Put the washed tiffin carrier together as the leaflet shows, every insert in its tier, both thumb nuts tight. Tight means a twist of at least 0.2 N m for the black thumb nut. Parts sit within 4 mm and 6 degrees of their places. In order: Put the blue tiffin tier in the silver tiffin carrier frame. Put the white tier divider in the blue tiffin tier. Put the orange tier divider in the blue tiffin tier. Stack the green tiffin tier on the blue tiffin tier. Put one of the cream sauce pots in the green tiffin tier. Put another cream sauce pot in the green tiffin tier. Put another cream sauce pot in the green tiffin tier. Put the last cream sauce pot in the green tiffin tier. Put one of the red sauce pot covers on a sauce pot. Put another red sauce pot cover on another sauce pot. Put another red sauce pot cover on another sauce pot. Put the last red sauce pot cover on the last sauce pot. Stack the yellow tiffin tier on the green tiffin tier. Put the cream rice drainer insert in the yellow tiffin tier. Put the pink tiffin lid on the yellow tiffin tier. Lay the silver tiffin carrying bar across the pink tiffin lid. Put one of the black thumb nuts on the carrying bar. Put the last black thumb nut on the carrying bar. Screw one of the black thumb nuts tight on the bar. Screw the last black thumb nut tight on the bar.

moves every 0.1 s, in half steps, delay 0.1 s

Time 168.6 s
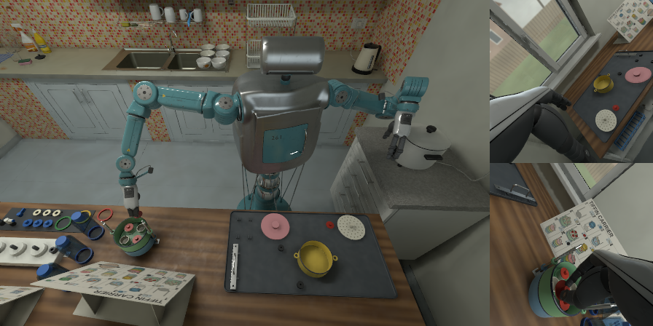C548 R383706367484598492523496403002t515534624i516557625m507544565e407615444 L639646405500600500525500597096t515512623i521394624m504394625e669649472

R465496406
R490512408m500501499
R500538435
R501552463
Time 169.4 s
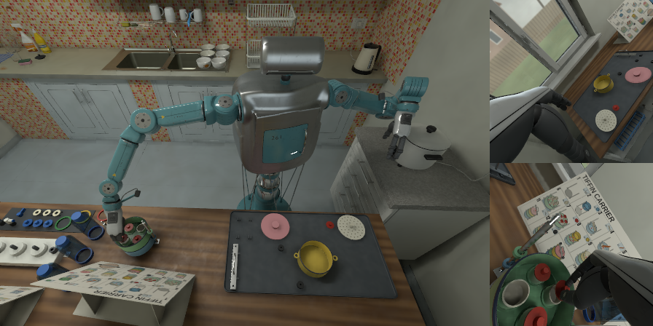C548 R374716346483598493519496402002t515534624i516557625m507545563e407627419 L639646405500600500525500597096t515512623i521394624m504394625e669649472

Rm500499503
Ri501496499
R500502500
R498508499503500497500
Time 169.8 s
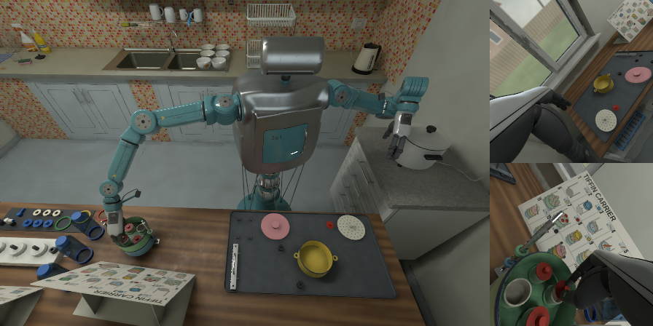C548 R373716346483598493519496402002t514534624i516558625m507544566e407627419 L639646405500600500525500597096t515512623i521394624m504394625e669649472

R495514498509500495500
R495516498
R498516499
hold
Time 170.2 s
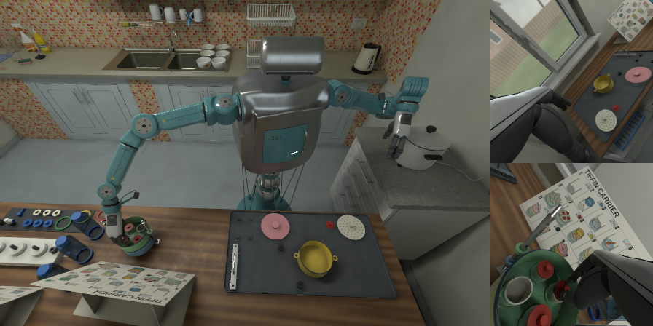C548 R373719346485599497519499402002t514534624i516558625m507544567e408629415 L639646405500600500525500597096t515512623i521394624m504394625e669649472

hold
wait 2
Rt500502500i500498500
Rt501500500i500500501
Rt500499500i500501500
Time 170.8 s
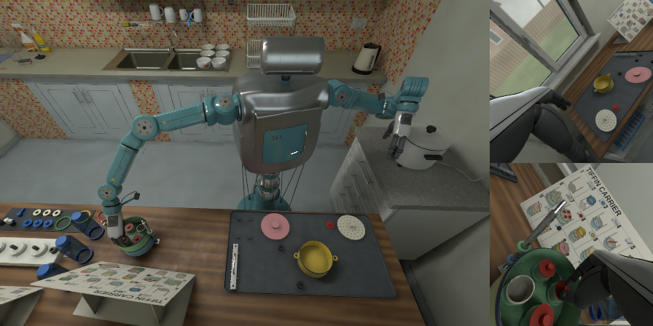C548 R373720346485599497518499402003t514533624i516558626m507544567e409629414 L639646405500600500525500597096t515512623i521394624m504394625e669649472

Rt500498500i500502500
R498502499t500498500i500503499
Rt500498500
Rt500499500
hold
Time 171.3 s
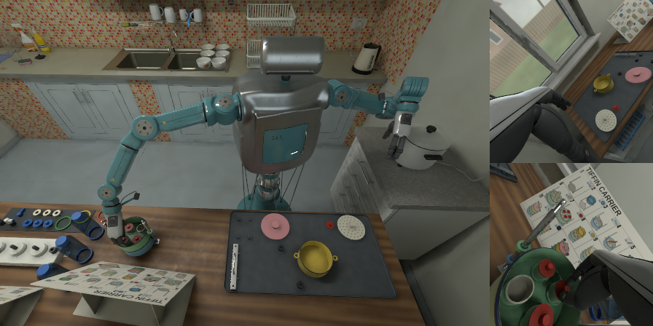C548 R373720346485599497518499402006t514531624i516560625m507544567e409630414 L639646405500600500525500597096t515512623i521394624m504394625e669649472

R502488501i499501500
R501466503
R499452522i499502500m500500502
R498452554i500501500m499501503
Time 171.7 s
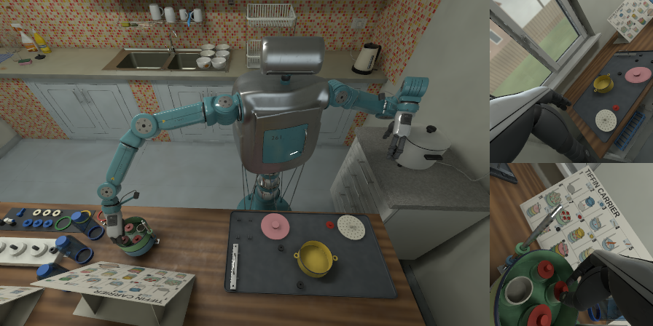C548 R373717346485599497518499402007t514531624i516562625m507544567e408628417 L639646405500600500525500597096t515512623i521394624m504394625e669649472

R506466581t501500500m499501504
R519484596501498498500
R545500587502494496500m500500502
R576508561503490497500m500500502e503476563
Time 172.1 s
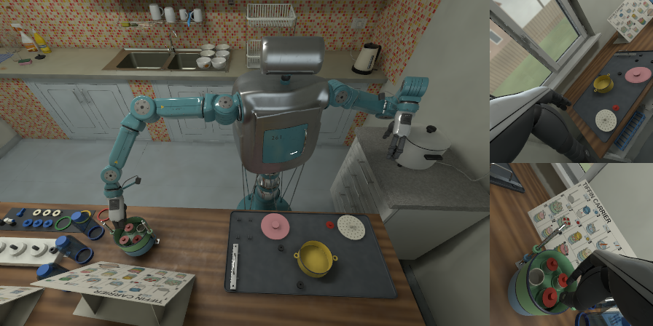C548 R374710361485599497519500402008t515531624i516563625m506544571e406620433 L639646405500600500525500597096t515512623i521394624m504394625e669649472

R598510534503486497500m500500502e505476539
R608510512501484498500m500500502e504472511
R609512504503484497500e503472493
R611512501503486497500e503474479
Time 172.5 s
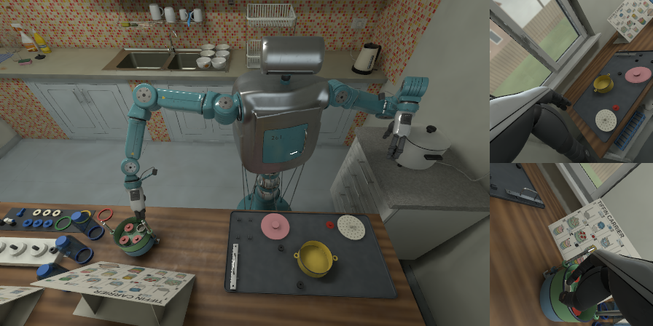C548 R396712370487599497529501404008t515531624i516563625m506544573e407613442 L639646405500600500525500597096t515512623i521394624m504394625e669649472

R612512499502486496500m500499501
R611512501502484496500
R609510500502484496500
R609510500503484497500
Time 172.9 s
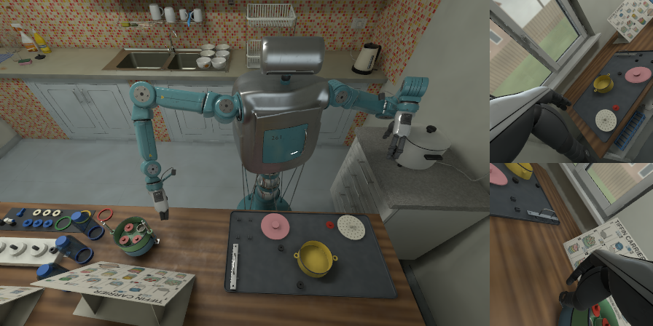C548 R416714370489599497538502407007t515531624i516563625m506543574e407609436 L639646405500600500525500597096t515512623i521394624m504394625e669649472

R612510499503484497500
R612512499502486496500
R611512501502486496500
R611512501501484498500
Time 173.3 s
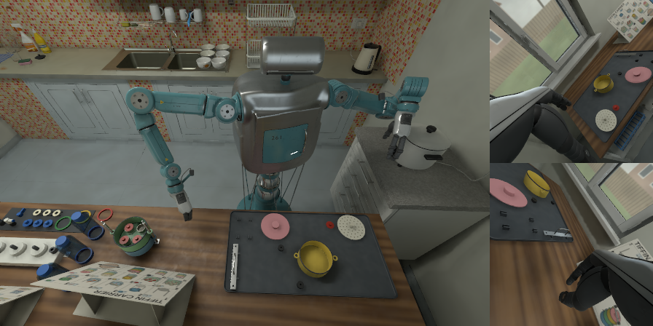C548 R439716370491600498547502412007t515531624i516563625m506543574e408607423 L639646405500600500525500597096t515512623i521394624m504394625e669649472

R611512501501484498500
R609510500501486498500
R609510500502486496500
R609510500502484496500
